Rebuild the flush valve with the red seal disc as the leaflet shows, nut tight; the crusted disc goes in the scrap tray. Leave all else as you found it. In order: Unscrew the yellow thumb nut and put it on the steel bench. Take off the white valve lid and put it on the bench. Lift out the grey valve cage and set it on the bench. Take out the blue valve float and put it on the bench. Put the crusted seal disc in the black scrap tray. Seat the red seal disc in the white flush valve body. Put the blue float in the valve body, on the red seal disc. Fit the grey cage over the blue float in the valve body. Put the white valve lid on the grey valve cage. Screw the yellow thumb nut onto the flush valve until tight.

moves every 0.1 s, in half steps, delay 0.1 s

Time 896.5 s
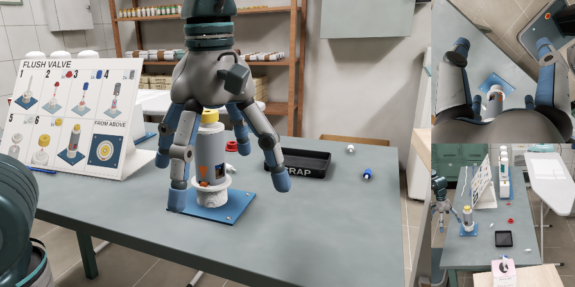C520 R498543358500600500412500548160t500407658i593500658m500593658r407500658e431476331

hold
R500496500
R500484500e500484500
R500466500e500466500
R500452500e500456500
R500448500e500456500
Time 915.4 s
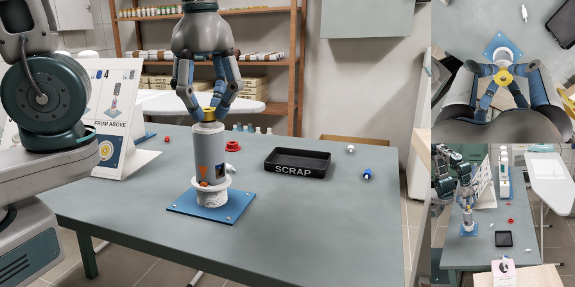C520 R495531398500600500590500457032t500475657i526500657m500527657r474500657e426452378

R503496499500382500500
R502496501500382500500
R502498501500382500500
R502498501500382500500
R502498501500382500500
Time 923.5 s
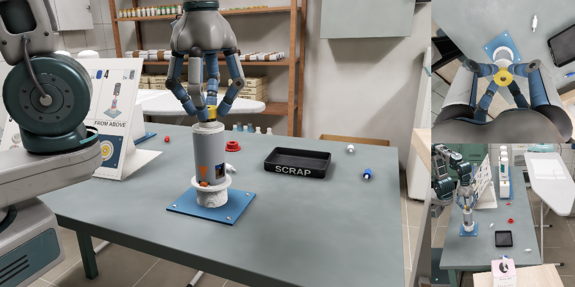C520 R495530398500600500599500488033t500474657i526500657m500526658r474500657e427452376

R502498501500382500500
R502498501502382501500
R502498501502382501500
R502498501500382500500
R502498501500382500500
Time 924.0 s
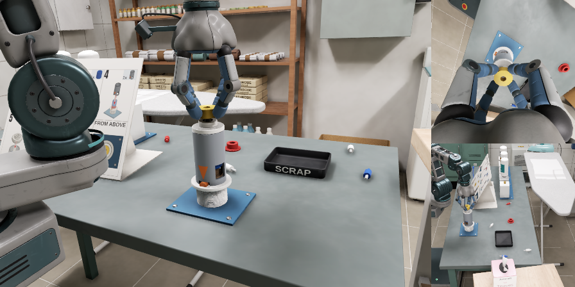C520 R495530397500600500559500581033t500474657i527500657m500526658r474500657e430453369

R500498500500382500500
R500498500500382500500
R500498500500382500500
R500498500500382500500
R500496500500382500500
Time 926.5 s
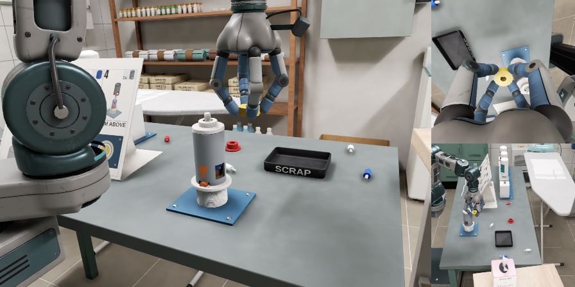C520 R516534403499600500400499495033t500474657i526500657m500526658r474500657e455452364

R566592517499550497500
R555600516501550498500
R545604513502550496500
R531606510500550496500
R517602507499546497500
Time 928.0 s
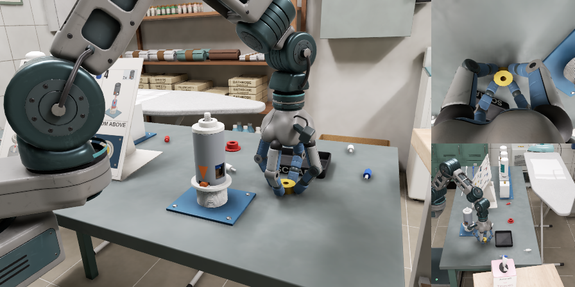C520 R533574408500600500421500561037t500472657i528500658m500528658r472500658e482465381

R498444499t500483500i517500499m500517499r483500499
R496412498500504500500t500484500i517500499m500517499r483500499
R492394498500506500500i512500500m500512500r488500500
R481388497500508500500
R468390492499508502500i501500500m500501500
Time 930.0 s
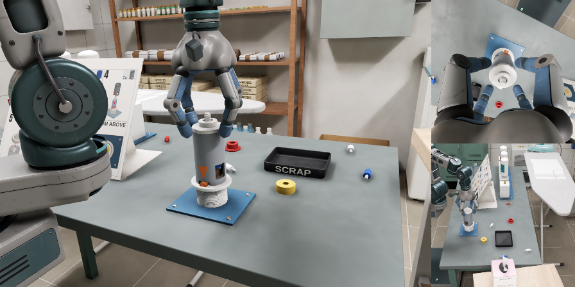C520 R495538398500600500436500577072t500454657i545500657m500545657r455500657e437452360

hold
hold
Rt500511500i488500500m500488500r512500500
R500500500500498500500
Rt500512500i488500500m500488500r512500500
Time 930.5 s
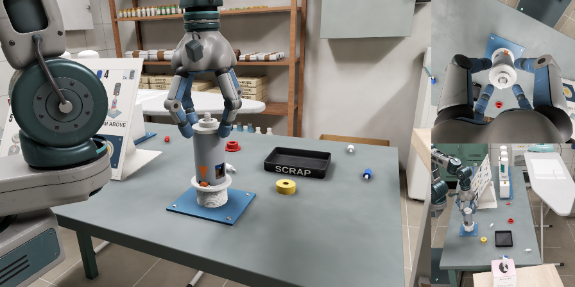C520 R495538398500600500436500577061t500460657i540500657m500540658r460500658e437452360

R500500500500498500500t500502500i495500500m500499500r505500500
Rt500504498i493500497m500492497r508500497
R500496500t500508496i486500494m500485494r515500494
R500474500t500512495i481500492m500480492r520500492
R500448500m500481493
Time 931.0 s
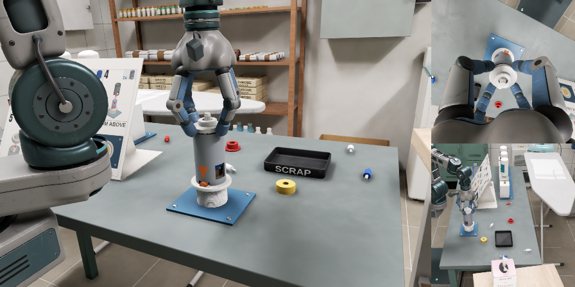C520 R495537398500600500435500576053t500464657i536500657m500536657r464500658e437452360

R500432500
R505432498t500511497
R524458488
R546490472
R570518458
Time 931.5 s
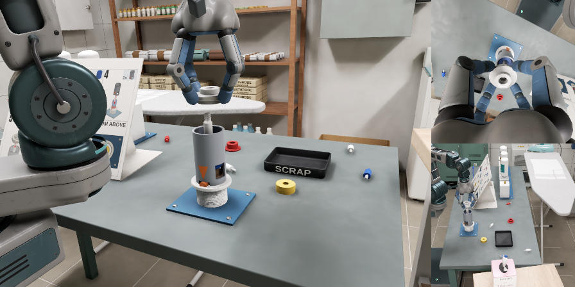C520 R498523396500600500435500576053t500464657i536500657m500536657r464500658e435452359

R585532450500502500500
R588542449
R585550450
R581558450
R577564453
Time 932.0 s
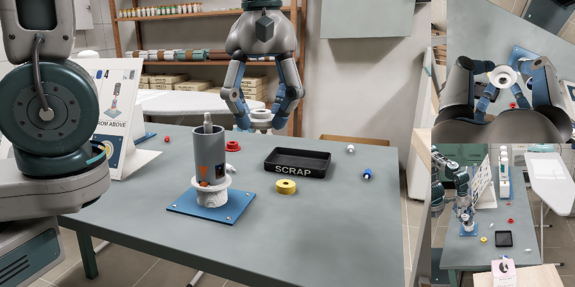C520 R519533383499600500436499577053t500464657i536500657m500536657r464500658e451452360

R572574459
R564582464
R554592470499502497500
R543598475
R527600483
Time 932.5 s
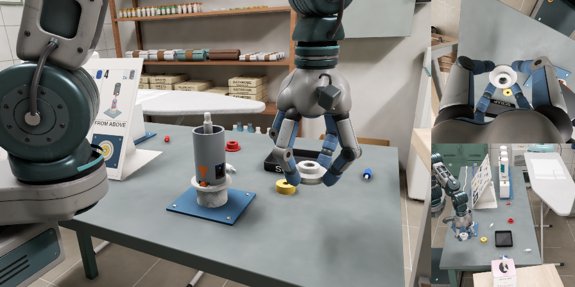C520 R536554374499600500436499577053t500464657i536500657m500536657r464500658e471456360

R514598491
R504578497
R500554500
R500526500
hold
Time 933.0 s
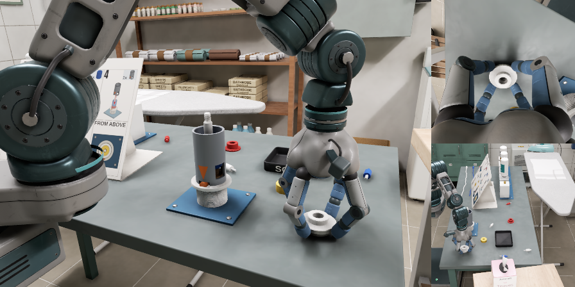C520 R539574372499600500437499577053t500464657i536500657m500536657r464500658e484463361

hold
hold
R500502500500498500500t500505498i491500497m500491497r510500497
R500502500500496500500t500501500i499500500m500501500r499500500
Rt500498500i502500500m500502500r498500500
R499496502t500496500i504500500m500504500r496500500
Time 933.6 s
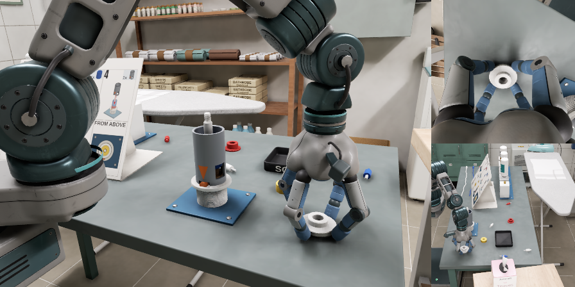C520 R539574372500600500435500576055t500463657i537500657m500538657r463500658e484463361

R499474502t500492500i508500500m500508500r492500500
R499446502t500493500r492500500
R495418502r495500500
R490402506
R474398516
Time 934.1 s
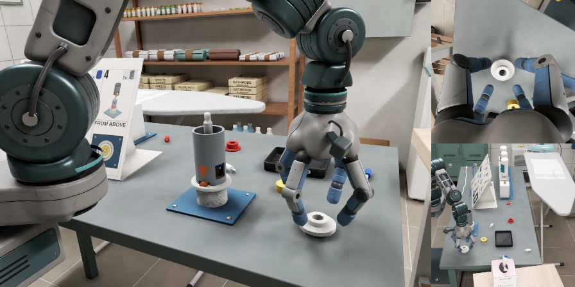C520 R538564372500600500435500576071t500455657i545500657m500545657r455500658e479460360

R457404525t500500501
R443414535
R434422540499502502500
R427430543
R421434547
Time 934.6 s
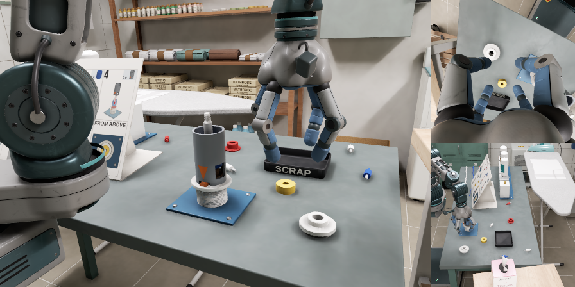C520 R527540379501600500436500577072t500454658i546500657m500546657r454500658e460453360

R417442549
R414448552
R413456553
R415466550
R431486540
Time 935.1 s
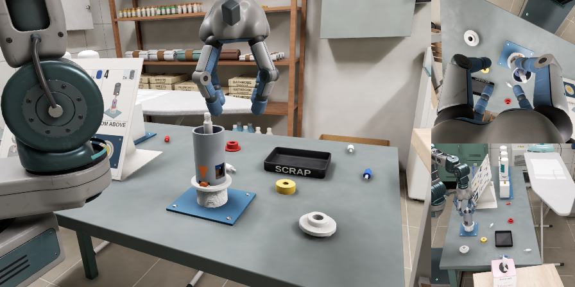C520 R506525391501600500436501577072t500455658i546500657m500546657r454500658e441452360

R451510528
R475544516
R492572507
R499590502
R501594498500502500500
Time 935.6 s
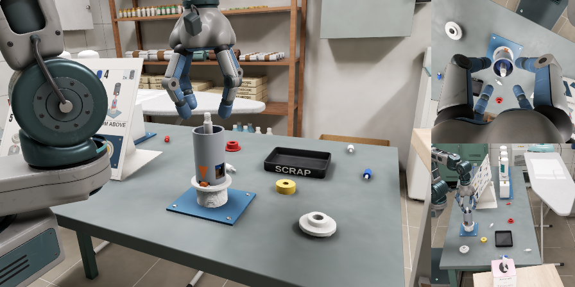C520 R495532398500600500436500577072t500455658i546500657m500546657r454500658e435452360

R499578497
R498554499
R500528500
hold
R500500500
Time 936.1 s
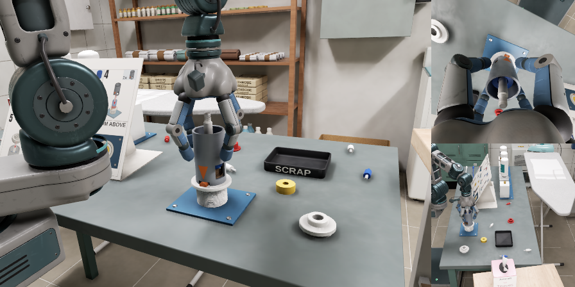C520 R495549398500600499437500577072t500455658i546500657m500546657r454500658e441452363

hold
hold
R500500500500498500500t500513500i488500500m500488500r512500500
R500500500500496500500
Rt500513500i488500500m500488500r513500500
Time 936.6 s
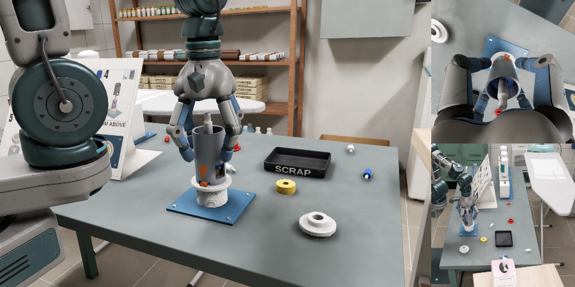C520 R495549398500600500436500577060t500461658i540500657m500541658r460500658e441452363

Rt500502499i495500500m500498500r505500500
Rt500507497i491500497m500490497r510500497
R500496500t500513494i482500493m500481493r518500492
R500474500t500518493i476500490m500475490r525500489
R500444500
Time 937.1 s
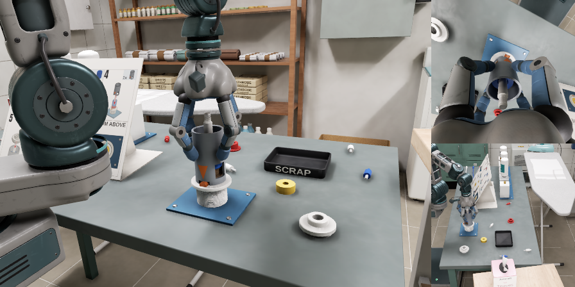C520 R495549398500600500435500576053t500465658i536500658m500538658r464500658e440452363

R500416500t500516494r523500490
R500398500
R500390500
R500390500
R500404500
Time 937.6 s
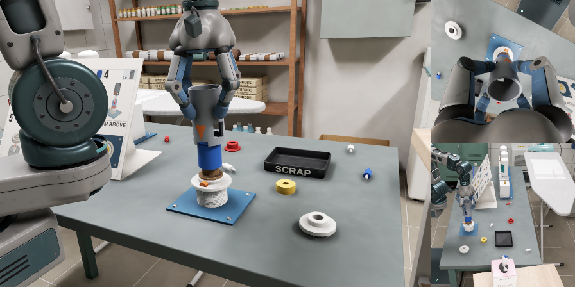C520 R495524398500600500435500576052t500465657i536500658m500537658r464500657e434453358

R504424500
R528456494
R557488487
R581520479500502500500
R591542478
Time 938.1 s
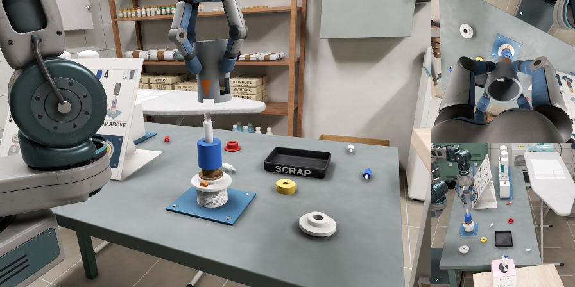C520 R502511396500600500435500576052t500465657i536500658m500537658r464500657e442452361

R587562481
R577578482
R565590484
R552598487
R537604490501502498500
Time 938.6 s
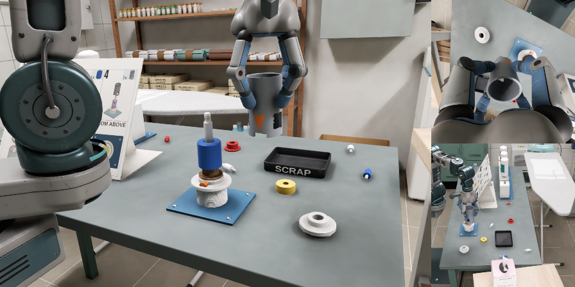C520 R521527391499600500436500577052t500465657i536500658m500537658r464500657e455452364

R526608493
R516608495
R508602498
R503580499
R500554500
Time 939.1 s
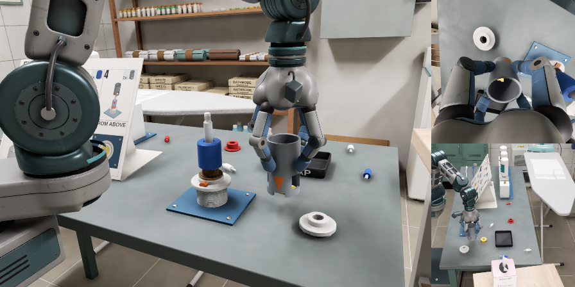C520 R528557390499600500436499577052t500465657i536500658m500537658r464500657e470456368

R500526500
R497510501
hold
hold
R500500500
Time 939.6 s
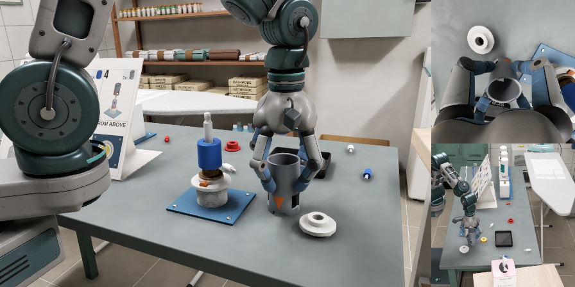C520 R528562390500600500437500577052t500465657i536500658m500537658r464500657e472457369

Rt500508498i488500496m500487496r512500496
R500502500500498500500t500499500i499500500m500499500r499500500
R500502500500496500500t500498500i502500500m500502500r498500500
Rt500496500i504500500m500504500r496500500
R500486500t500492500i509500500m500508500r492500500
R500458500t500492500
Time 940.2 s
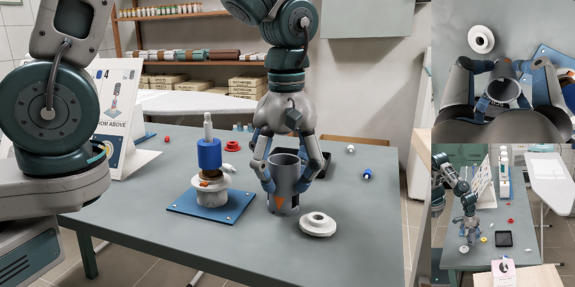C520 R528562390500600500435500576058t500462658i538500658m500540658r461500658e472457368

R500428500i505500500m500504500r496500500
R500406500i501500500
R486398504
R461402509m500499500
R435414516499502502500
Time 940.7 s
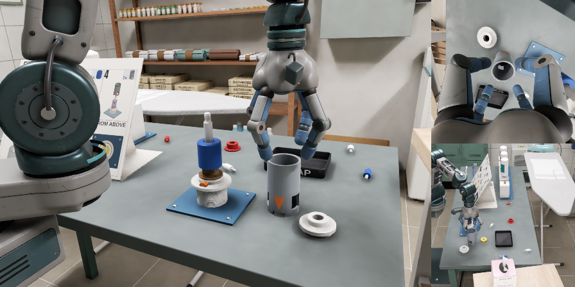C520 R527544390500600500435500576072t500454658i545500658m500546658r455500658e463454366

R418428522
R408440524
R401448525
R405464522
R422486520
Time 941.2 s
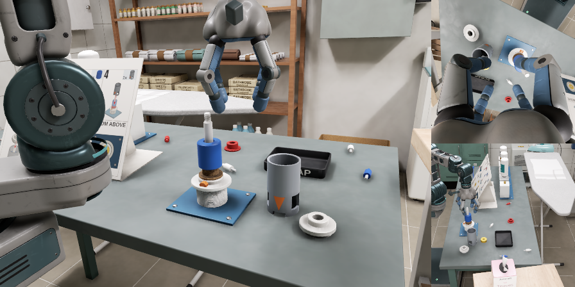C520 R506525395501600500436500577071t500454658i545500658m500545658r455500658e442452361

R448518513
R477554506
R495582502
R500598500500502500500
R498592499500502500500
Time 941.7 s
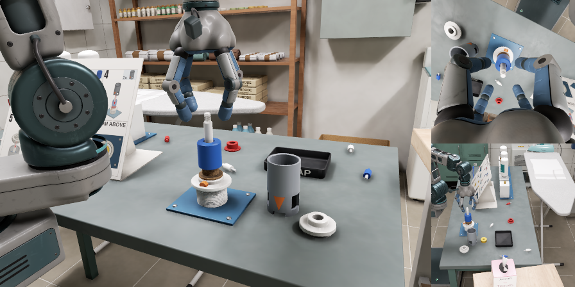C520 R495533398500600500436500577071t500454658i545500658m500545658r455500658e436452359

R498570499
R500542500
R500518500
hold
hold
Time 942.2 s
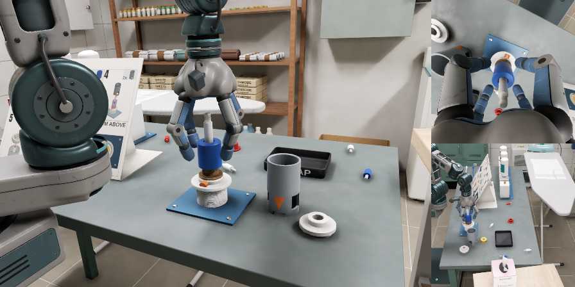C520 R495549398500600500437500577071t500454658i545500658m500545658r455500658e441452362

hold
R500500500500498500500t500506500i493500500m500493500r506500500
R500500500500496500500t500512500i487500500m500487500r512500500
Rt500512500i487500500m500487500r512500500
Rt500512500i487500500m500486500r513500500
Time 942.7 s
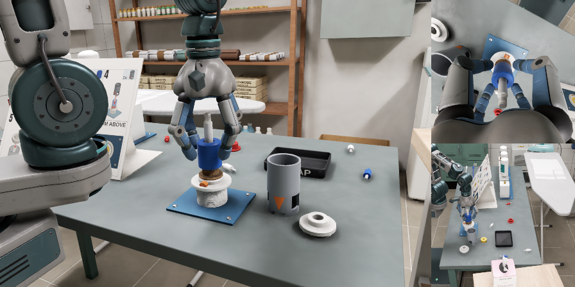C520 R495549398500600500435500576050t500465658i535500658m500535658r464500658e440452362

Rt500512500i487500500m500486500r513500500
Rt500512500i488500500m500491500r513500500
Rt500503498i494500497m500493496r505500497
R500502500t500509494i485500492m500484491r514500492
Rt500514492i477500487m500475487r522500488
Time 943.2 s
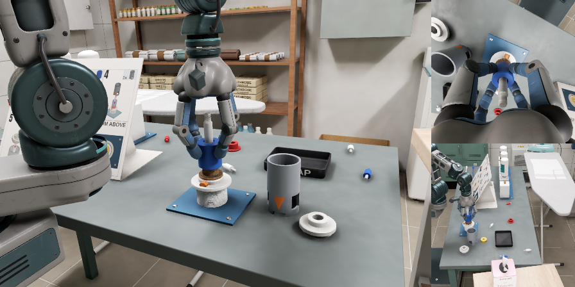C520 R495548398500600500435500576039t500470659i529500659m500529659r470500659e440452362

R500494500t500515493i476500488m500476488r523500489
R500470500
R500442500i477500489
R500412500
R500396500
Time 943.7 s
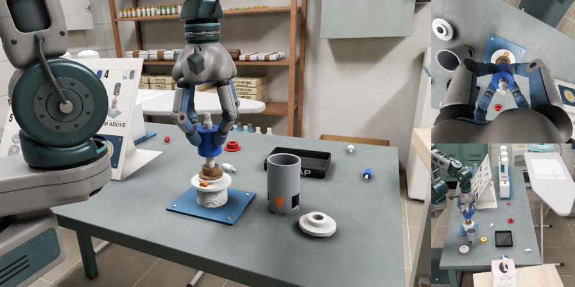C520 R495540398500600500435500576038t500471657i528500658m500528658r471500657e438452361

R500394500
R501406503
R495438518
R489476537
R480514564500502500500
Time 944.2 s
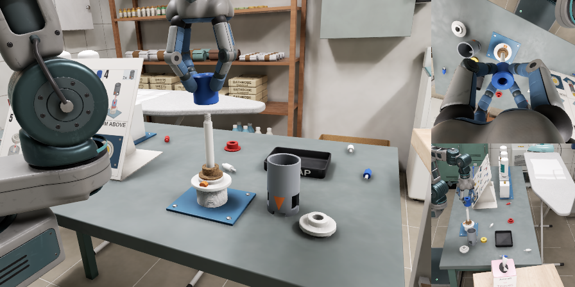C520 R494518400500600500435500576038t500471657i528500658m500528658r471500657e434453359

R473540585500502500500
R470560591
R472572587
R475582577
R478590567
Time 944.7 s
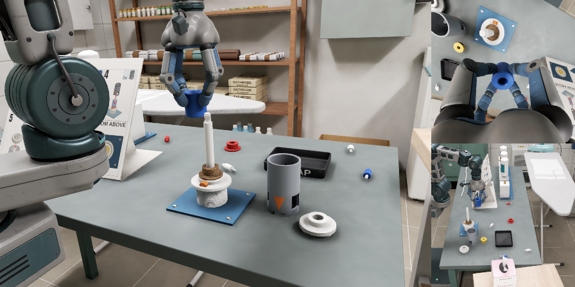C520 R487531421500600499436501577038t500471657i528500658m500528658r471500657e438452369

R482600556
R487606543
R490608527
R495604513503502499500
R499584506
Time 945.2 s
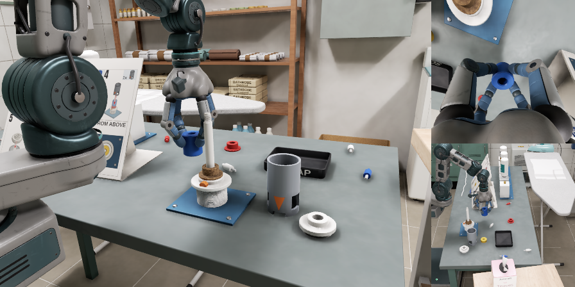C520 R483558433500600499436500577038t500471657i528500658m500528658r471500657e446452385

R500558500
R501528498
R501508498
hold
hold
R500500500500498500500t500507497i488500495m500488495r512500495
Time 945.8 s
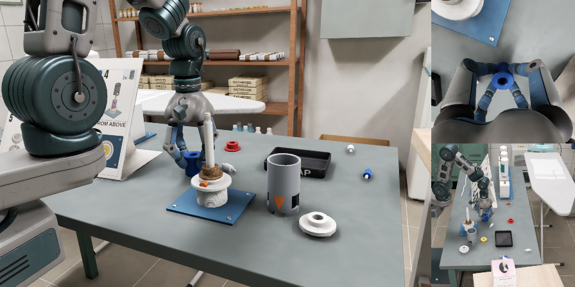C520 R483569433500600500437500577038t500471657i528500658m500528658r471500657e451454391

R500500500500496500500t500499500i499500500m500499500r499500500
Rt500498500i502500500m500502500r498500500
R500496500t500496500i504500500m500504500r496500500
R500472500t500492500i510500500m500510500r492500500
R501442498i509500499m500509499
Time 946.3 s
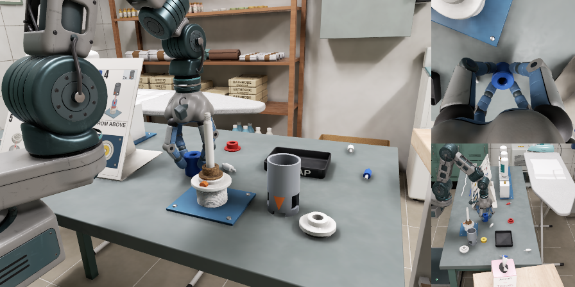C520 R483568433500600500435500576043t500468657i531500658m500531658r468500658e451454391

R502414492t500496500i505500499m500505499r496500499
R504398484r499500499
R511394467
R516398448
R523408431
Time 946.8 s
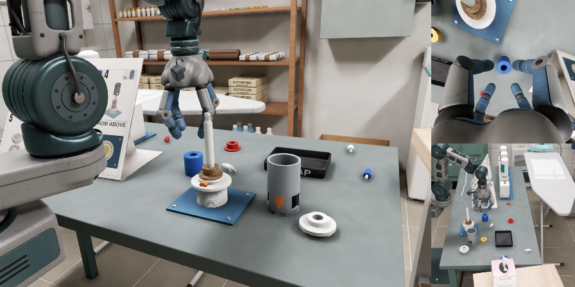C520 R485544428501600501435500576057t500462657i538500657m500538657r462500657e441451375

R526418421
R530430414
R530440409497502501500
R529456411
R526478421
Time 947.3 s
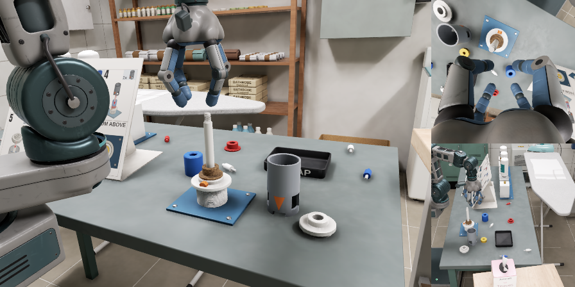C520 R491526409501600501436500577057t500462657i538500657m500538657r462500657e436452363

R518514449
R508550477
R500584496
R500602500
R501610498500502500500
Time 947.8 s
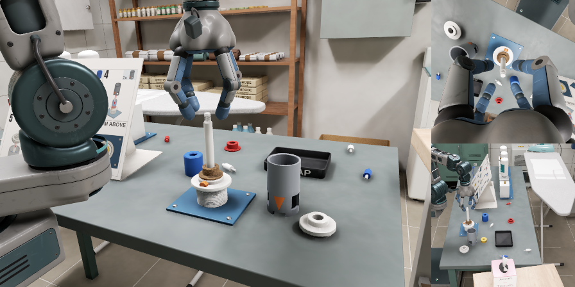C520 R495533398500600500436500577057t500462657i538500657m500538657r462500657e436452359

R500604500
R500582500
R500554500
R500528500
hold
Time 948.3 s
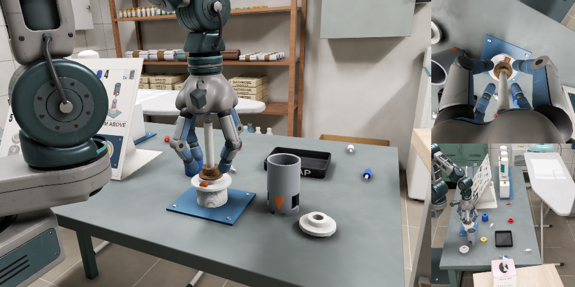C520 R495556398499600500436500577057t500462657i538500657m500538657r462500657e445451365

hold
R498502499500498500500t500505500i495500500m500495500r504500500
R498502499500496500500t500511500i489500500m500489500r510500500
Rt500511500i489500500m500489500r510500500
Rt500512500i489500500m500488500r511500500
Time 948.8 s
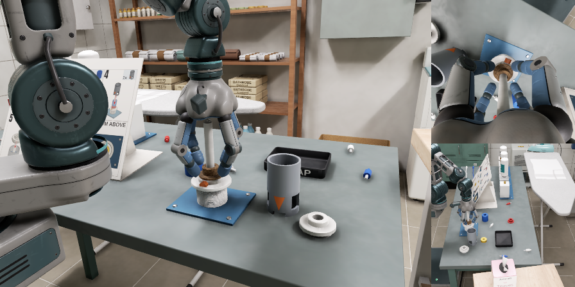C520 R495557398500600500436500576048t500467657i534500657m500534657r466500657e445451365

Rt500512500i489500500m500488500r511500500
Rt500507500i490500500m500490500r511500500
Rt500501499i499500499m500498499r501500500
R500502500t500504497i495500497m500493496r504500497
Rt500508495i489500494m500488493r509500494
